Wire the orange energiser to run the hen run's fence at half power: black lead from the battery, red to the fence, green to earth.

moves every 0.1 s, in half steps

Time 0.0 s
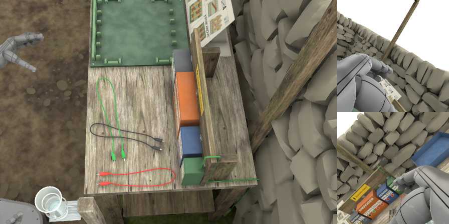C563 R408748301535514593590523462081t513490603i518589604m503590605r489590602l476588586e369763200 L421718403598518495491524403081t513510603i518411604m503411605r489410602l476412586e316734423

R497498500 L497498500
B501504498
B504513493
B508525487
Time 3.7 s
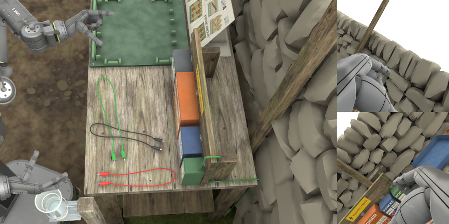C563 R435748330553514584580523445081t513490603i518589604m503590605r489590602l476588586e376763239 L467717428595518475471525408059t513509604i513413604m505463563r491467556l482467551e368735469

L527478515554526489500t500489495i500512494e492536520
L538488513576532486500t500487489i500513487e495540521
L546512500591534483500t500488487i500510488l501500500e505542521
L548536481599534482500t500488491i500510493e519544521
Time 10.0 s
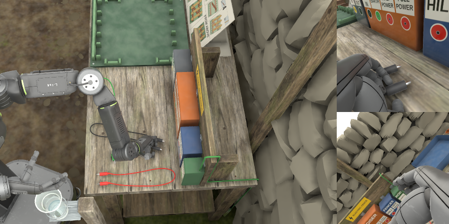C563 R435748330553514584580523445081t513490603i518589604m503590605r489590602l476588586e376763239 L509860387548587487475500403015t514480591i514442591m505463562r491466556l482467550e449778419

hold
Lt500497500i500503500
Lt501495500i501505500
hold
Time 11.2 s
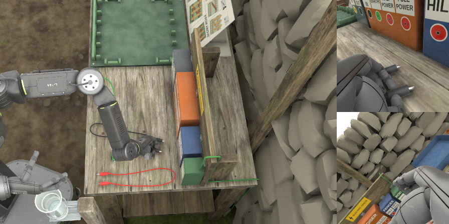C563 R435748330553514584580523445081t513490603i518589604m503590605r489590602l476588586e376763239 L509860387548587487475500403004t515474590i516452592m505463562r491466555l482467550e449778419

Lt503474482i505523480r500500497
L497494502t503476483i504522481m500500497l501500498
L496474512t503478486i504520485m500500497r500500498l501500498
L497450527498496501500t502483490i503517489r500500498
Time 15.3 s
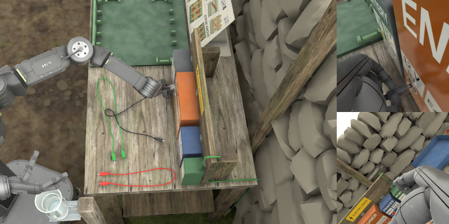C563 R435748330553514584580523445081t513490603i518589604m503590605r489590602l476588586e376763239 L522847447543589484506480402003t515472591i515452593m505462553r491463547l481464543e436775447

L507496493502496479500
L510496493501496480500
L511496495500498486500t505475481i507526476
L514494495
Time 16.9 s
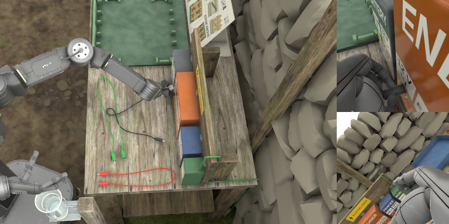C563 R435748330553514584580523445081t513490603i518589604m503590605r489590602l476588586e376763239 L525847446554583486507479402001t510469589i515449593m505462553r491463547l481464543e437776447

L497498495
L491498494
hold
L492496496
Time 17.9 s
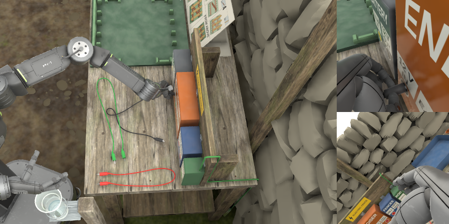C563 R435748330553514584580523445081t513490603i518589604m503590605r489590602l476588586e376762239 L525847446554583486506480402001t512469590i515449593m505462553r491463547l481464543e436775448

hold
Lt505479484i506527479
Lt502490494i502513493
Lt500501500i500500501
Lt500501500i500498500
Lt500502500i500498500
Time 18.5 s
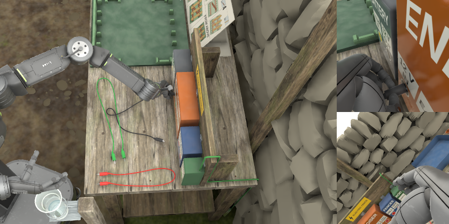C563 R435748330553514584580523445081t513490603i518589604m503590605r489590602l476588586e376762239 L525847446555583486506480402003t512470590i515447594m505462553r491463547l481464543e436775448

Lt500502500i500498499
Lt500505500i500496499m500500501r500500501l500500501
Lt501509500i500492498m500501505r500502503l501502502
Lt501507500i499495498m500500505r501503504l501503503
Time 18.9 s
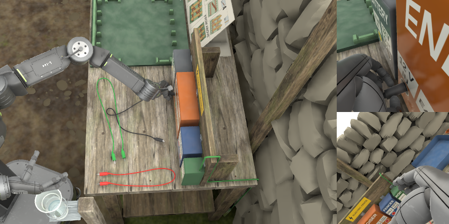C563 R435748330553514584580523445081t513490603i518589604m503590605r489590602l476588586e376762239 L525847446555583486506480402010t512475590i515443593m505463554r491464548l481465544e436775448

Lt501504500i499499499m500500505r500501504l501501503
L497496500i500501500m500500505r500500503l500500502
L484476494i500501500r500500503l500500501
L466452487503504500500l500500501
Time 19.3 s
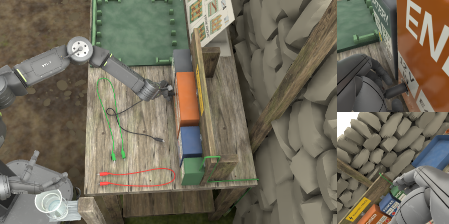C563 R435748330553514584580523445081t513490603i518589604m503590605r489590602l476588586e376762239 L524846446554583486506480402015t513479590i514441592m505463561r492466553l481466547e435775449

L446434457506512501500t501500500m500500501r500500502l500500501
L435432424511520502500r500500502l500500501
L432448389514526500500l500500501
L439472367516528501500l501500501
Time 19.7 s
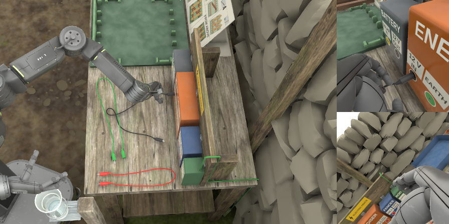C563 R435748330553514584581523445081t513490603i518589604m503590605r489590602l476588586e376763239 L514835435553584485496485401015t514479590i514441592m505463562r492466555l481466548e430770455

L448500359516528501500l501501502e533488460
L458522356516528501500l500500501e550492436
L470540372516526501500l500500501
L480550394514524502500l500500501
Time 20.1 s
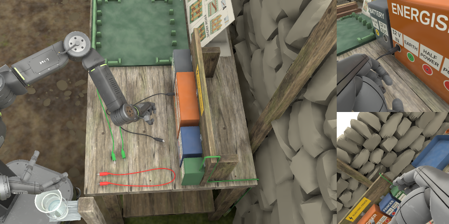C563 R435748330553514584580523445081t513490603i518589604m503590605r489590602l476588586e376762239 L507838411550585485480495402015t514479590i514441592m505463562r492466555l482467549e437769447

L491550428511518502500
L499544457506514501500
L502530479
hold
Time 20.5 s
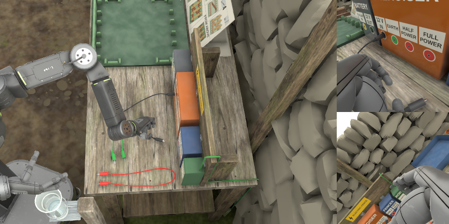C563 R435748330553514584580523445081t513490603i518589604m503590605r489590602l476588586e376762239 L506846401548587485471500404015t514479590i514441592m505463562r492466555l482467550e442772439

hold
hold
L512508496502498499500
L524522493502496499500
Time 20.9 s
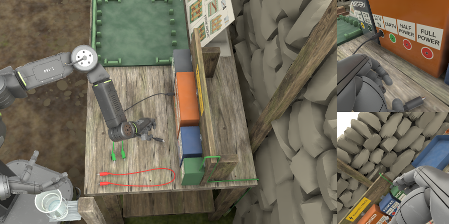C563 R435748330553514584580523445081t513490603i518589604m503590605r489590602l476588586e376762239 L507848400548587486471500404015t514479590i514441592m505463562r492466555l482467550e442773438

L529538489502494499500
L525548490500494500500
L517548493500496500500
L509542496
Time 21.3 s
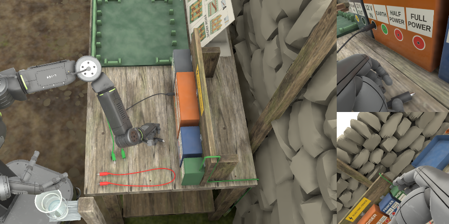C563 R435748330553514584580523445081t513490603i518589604m503590605r489590602l476588586e376762239 L512856399548587488474500403015t514479590i514441592m505463562r492466555l482467550e445777431

L503532500
L500524500
hold
hold
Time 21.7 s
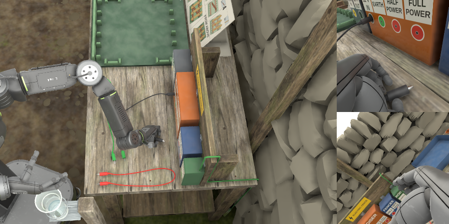C563 R435748330553514584580523445081t513490603i518589604m503590605r489590602l476588586e376762239 L512860399548587488474500403015t514479590i514441592m505463562r492466555l482467550e446780429

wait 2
Lt500495500i500505500
hold
Li500505500
Li501505500
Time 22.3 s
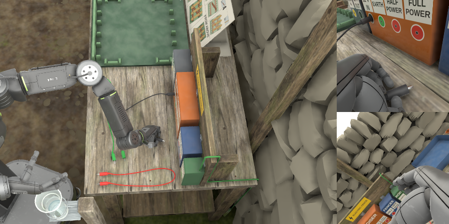C563 R435748330553514584580523445081t513490603i518589604m503590605r489590602l476588586e376762239 L512860399548587488474500403008t514475590i515446592m505463562r492466555l482467550e446780429

Li501505500
Lt500499500i501505500
Lt500498500i500505500
Lt500501500i500501500
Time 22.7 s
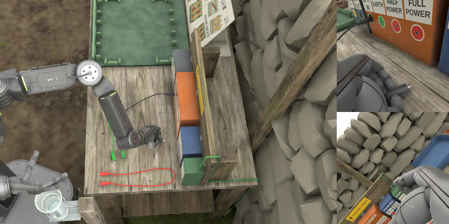C563 R435748330553514584580523445081t513490603i518589604m503590605r489590602l476588586e376762239 L512860399548587488474500403005t514474591i515451592m505463562r492466555l482467550e446780429

Lt501492496i502509495m500500499r500500499l500500499
Lt503482490i504516488m500500497r500500497l501500498
Lt504476485i505521483
Lt503478486i504519484m500500497l501500498
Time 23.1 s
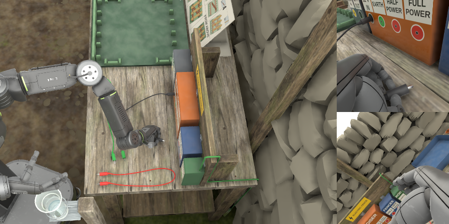C563 R435748330553514584580523445081t513490603i518589604m503590605r489590602l476588586e376762239 L513860399548587488474500403003t515473590i515452592m505463559r492466553l482467548e446780429

L496484508t502481490i504518488m500500497r500500498l501500498
L495458521503496500500t501486493i503514492r500500498
L492438552506492501500t501487493i503513492m500500497r500500498l500500498
L487430587509484503500r500500498l500500498
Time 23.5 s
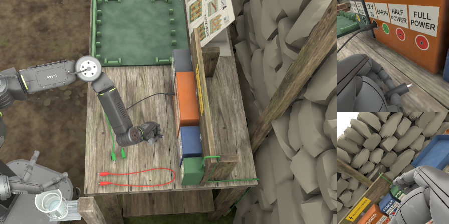C563 R435748330553514584580523445081t513490603i518589604m503590605r489590602l476588586e376762239 L512855403548587490476502403003t515472590i515452592m505463556r492466551l483467546e444777432

L486438620511480505500t502484491i504516489m500500498r500500498e467464564
L486452637512478506500t502482489i504518487m500500498r500500498l500500498
L487466646513480505500t503479487i505520484r500499498
L489478649512480504500t503477485i505522482m500499498l500499499
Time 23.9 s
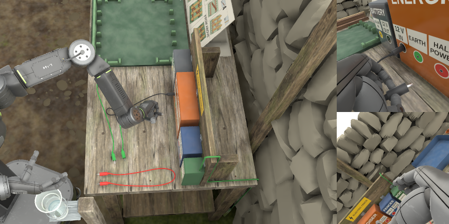C563 R435748330553514584581523445081t513490603i518589604m503590605r489590602l476588586e376762239 L510846425546589501488508401002t515472590i515452592m505463554r492466549l482467544e438772445

L495488650512480504500t504475482i506524479
L502496650512480504500t503478485i505521483r499499499l500499499
L510502640513480505500t503479487i505520485
L519508618513480505500t503477484i505522482l500499499
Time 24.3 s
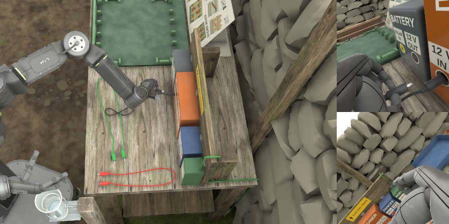C563 R435748330553514584580523445081t513490603i518589604m503590605r489590602l476588586e376762239 L510845449543589511498513401003t515472591i515452592m505462552r492465548l482466543e432773453

L526512587512482504500t503475482i506524479r500499499
L529516553508486501500t504474480i507524477
L526512526507492500500
L514506510
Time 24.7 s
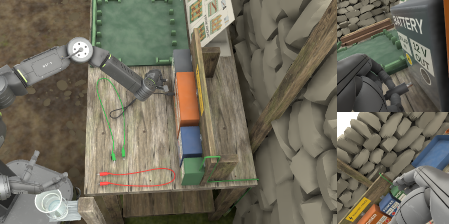C563 R435748330553514584580523445081t513490603i518589604m503590605r489590602l476588586e376762239 L515848465539590521508520402002t515472590i515452592m505462552r491464547l482465542e435777448

hold
Lt503478484i506522481
Lt502482489i504519486m500499499r500499499l500499499
Lt501487492i503515490
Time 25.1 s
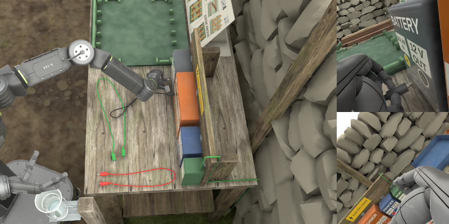C563 R435748330553514584580523445081t513490603i518589604m503590605r489590602l476588586e376762239 L516848465539589523508521403003t515472591i515452592m505462552r491464546l482465542e436777447

Lt501488493i503514491
Lm500501500l500500501
hold
L498496497
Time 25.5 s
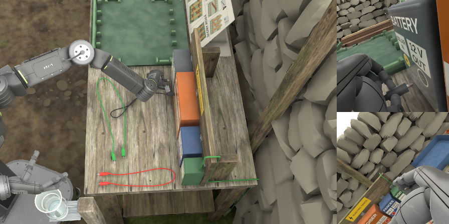C563 R435748330553514584580523445081t513490603i518589604m503590605r489590602l476588586e376762239 L516848465539589523508521403003t514473590i515452592m505462552r492463546l481464542e436777447

hold
hold
L499498498
hold
Lm500500501r500501501l501501500
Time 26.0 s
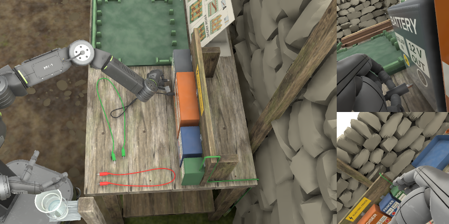C563 R435748330553514584580523445081t513490603i518589604m503590605r489590602l476588586e376762239 L516848465539589523508521403003t514473590i515452592m505462552r492463546l481464542e436777447

hold
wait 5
L506494501
L514490502498502501500
L517492503
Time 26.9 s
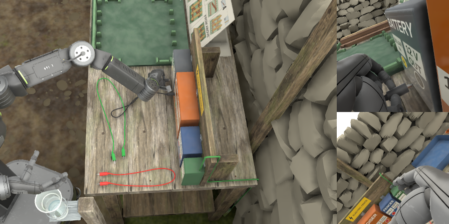C563 R435748330553514584580523445081t513490603i518589604m503590605r489590602l476588586e376762239 L518847465539589522508520402003t514473590i515452592m505462552r492464547l482465543e437777446

L513494501
L510496500
L507496500502500499500
L506496501
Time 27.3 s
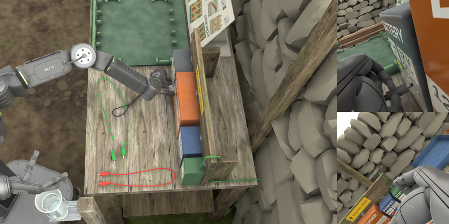C563 R435748330553514584580523445081t513490603i518589604m503590605r489590602l476588586e376762239 L520847466539589522508521402003t514473590i515452592m505462552r492464547l482465543e438778444

L504496499
hold
Lt502484491i504516488
Lt503482490i505518486
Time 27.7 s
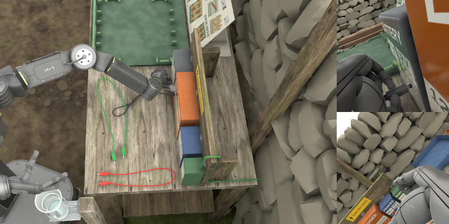C563 R435748330553514584580523445081t513490603i518589604m503590605r489590602l476588586e376762239 L521847466539589522508521402003t514473590i515452592m505462552r492464547l482465543e439778444

Lt503479487i505520483
Lt504477485i506522481
Lt505474481i507524477
L502498496500502493500
L505498494501504484500
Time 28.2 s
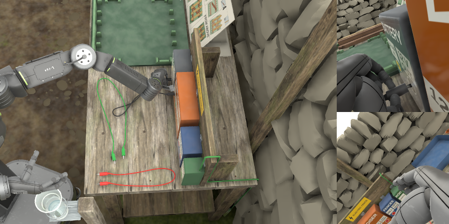C563 R435748330553514584580523445081t513490603i518589604m503590605r489590602l476588586e376762239 L521847466541589522508521402003t514472590i515452592m505462552r492464547l482465543e439778444

L507498493502504479500
L507498493501506477500
L511498492
L515498494
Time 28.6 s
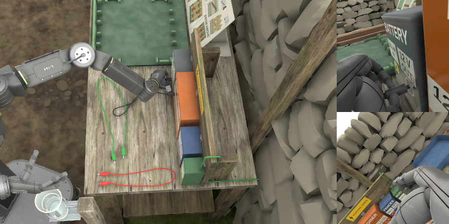C563 R434748330553514584581523445081t513490603i518589604m503590605r489590602l476588586e376763239 L522847466551583522508521402002t513471590i515451593m505462552r492464547l482465543e437779446

L518496495t505476483i507526476
L521496495500502497500
L523496494
L523498494
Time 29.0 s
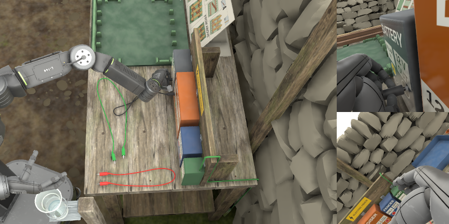C563 R434748330553514584581523445081t513490603i518589604m503590605r489590602l476588586e376763239 L524847466552583522508521403002t510470589i515450593m505462552r492464547l482465543e438780444

L520498493
hold
L511496495
hold
hold
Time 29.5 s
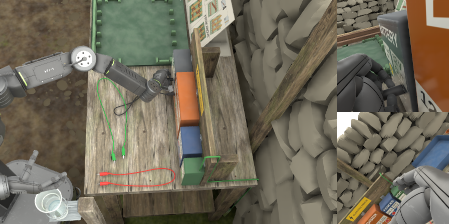C563 R434748330553514584581523445081t513490603i518589604m503590605r489590602l476588586e376763239 L524847466552583522508521403002t510470589i515450593m505462552r492464547l482465543e439780443

L501496494
L490496492
L488498494
hold
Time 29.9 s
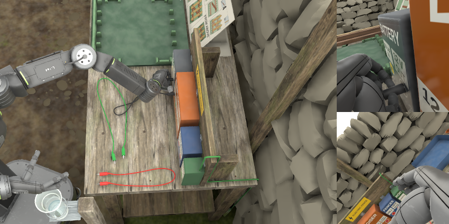C563 R435748330553514584580523445081t513490603i518589604m503590605r489590602l476588586e376763239 L524847465552583522508521402001t512470589i515449593m505462552r492464547l482465543e438779444

hold
L495494493500500500500
hold
hold
L496496498
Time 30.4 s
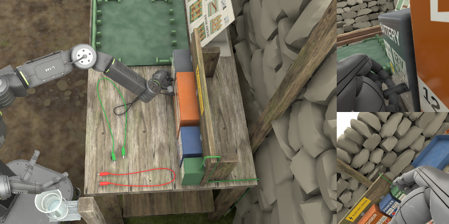C563 R435748330553514584580523445081t513490603i518589604m503590605r489590602l476588586e376762239 L524847465552583522508521403002t513470589i515450593m505462552r492464547l482465543e438779445

hold
hold
hold
L497496500
hold
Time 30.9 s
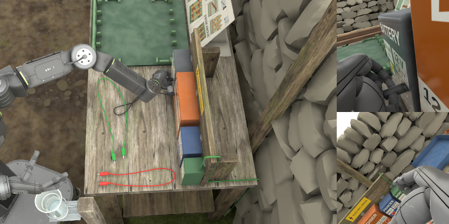C563 R435748330553514584580523445081t513490603i518589604m503590605r489590602l476588586e376762239 L524847465552583522508521402002t513470589i515450593m505462552r492464547l482465543e438779445

Lt505477483i507527477
hold
Lt504477484i506526478
Lt502488493i503515491
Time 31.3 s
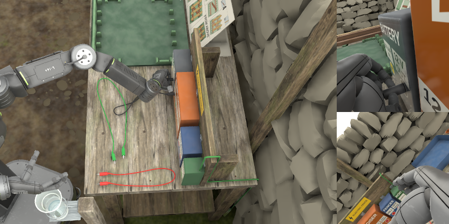C563 R435748330553514584580523445081t513490603i518589604m503590605r489590602l476588586e376762239 L524847466552583522508521402001t512470589i515450593m505462552r492464547l482465543e438779444

Lt501500500i500501500
Lt500501500i499499500
L496498498t500502500i499498500
Lt500502500i500498500
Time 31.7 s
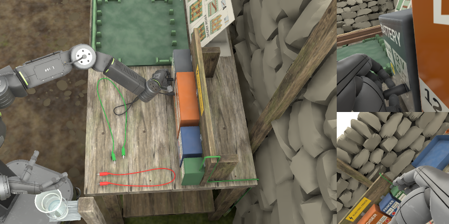C563 R435748330553514584580523445081t513490603i518589604m503590605r489590602l476588586e376762239 L524847465552583522508521402005t512472590i515447593m505462552r492464547l482465543e438779445

Lt501503500i500497500
Lt501508500i500492498m500501504r500502502l500501501
Li499494498m500500505r500502505l500502504
Lt501505501i500497499m500500505r500501504l500501503
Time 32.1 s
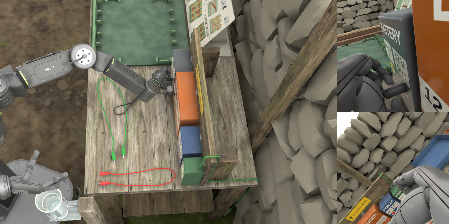C563 R435748330553514584580523445081t513490603i518589604m503590605r489590602l476588586e376762239 L523847465552583522508521402014t513478590i514441592m505463556r492466549l482466544e438779445

Lm500500505r500500503l501501505
L487480485493496497500i500501500m500501504r500500502
L469456463483488490500m500501504l500500503
L461446447467476481500r500500502
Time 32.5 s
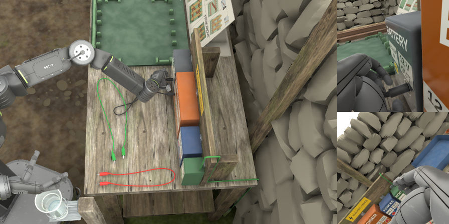C563 R435748330553514584580523445081t513490603i518589604m503590605r489590602l476588586e376762239 L521843462554582519512515402015t514480591i514442592m505464562r492466553l482467549e436777447

L461452444453464472500l500500501
L466466441443452467500r500500502
L470474436438446467500
L467480428436440471500
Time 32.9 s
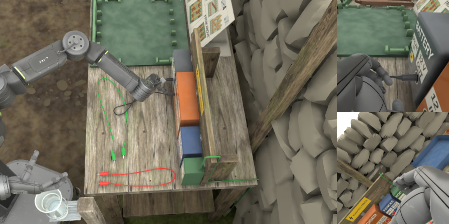C563 R435748330553514584580523445081t513490603i518589604m503590605r489590602l476588586e376762239 L516837451565575509539478411015t514480591i514442592m505464562r492466555l482467550e432774453

Re500500500 L461482420438438475500r500500501e498482501
L457484413441434478500e502474496
L454486406443432481500e504474492
L452490399444428486500e510476486
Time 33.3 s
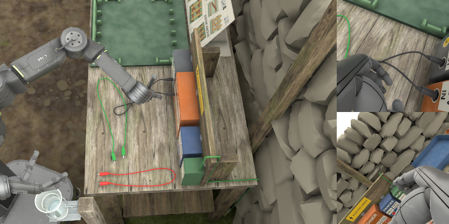C563 R435748330553514584580523445081t513490603i518589604m503590605r489590602l476588586e376762239 L509835436572569511562444446015t514480591i514442592m505464562r492466555l482467550e432770453

L450494396445426492500e512476482
L446494391446424496500e513480481
L444496388450424501500e516480477
L442498385451422507500e516488477
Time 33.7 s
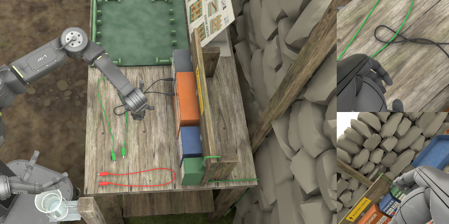C563 R435748330553514584580523445081t513490603i518589604m503590605r489590602l476588586e376762239 L500834417566572521574433498015t514480591i514442592m505464562r492466555l482467550e434767450

L442500385454422510500e517494476
L440502386455420516500e517500476
L440506386459420521500e519502472
L441508387461420527500
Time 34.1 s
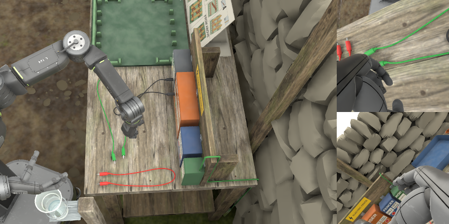C563 R435748330553514584580523445081t513490603i518589604m503590605r489590602l476588586e376762239 L489835398547584528568446549015t514480591i514442592m505464562r492466555l482467550e436766446

L442510392463422531500
L445512397466422536500
L446514401468424542500
L449516409472424547500
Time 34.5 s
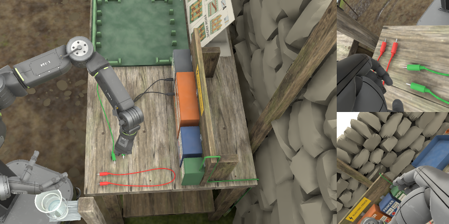C563 R435748330553514584580523445081t513490603i518589604m503590605r489590602l476588586e376762239 L478838380514596525545471584015t514480591i514442592m505464562r492466555l482467550e439768442

L452518417472426551500
L457522428475430554500
L462524439478432559500
L468524451482440559500
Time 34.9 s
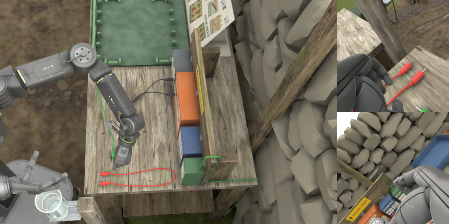C563 R435748330553514584580523445081t513490603i518589604m503590605r489590602l476588586e376762239 L470842367473596509511494599015t514480591i514442592m505464562r492466555l482467550e441774439

L476524466486448554500
L481524477489462540500
L482524485494478526500
L486518490496490512500
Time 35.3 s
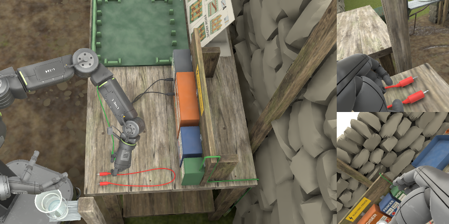C563 R435748330553514584580523445081t513490603i518589604m503590605r489590602l476588586e376762239 L467845363452588496491500600015t514480591i514442592m505464562r492466555l482467550e441780438

L491510494499496506500
hold
L497500500
hold
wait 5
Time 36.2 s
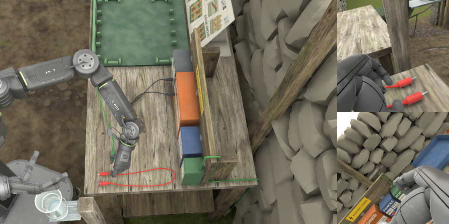C563 R435748330553514584580523445081t513490603i518589604m503590605r489590602l476588586e376762239 L466847362450587495490500599015t514480591i514442592m505464562r492466555l482467550e442781438

L482512498500498500500
L465528495500496500500
L459544494
L465550495499496498500
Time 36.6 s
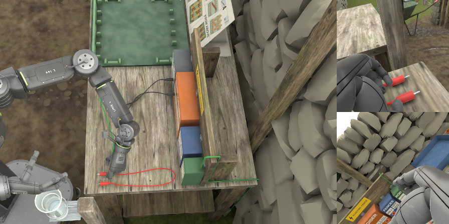C563 R435748330553514584580523445081t513490603i518589604m503590605r489590602l476588586e376762239 L461852361450586494488500599015t514480591i514442592m505464562r492466555l482467550e441782439

L478548496
L486542498
L493532497
L496522498
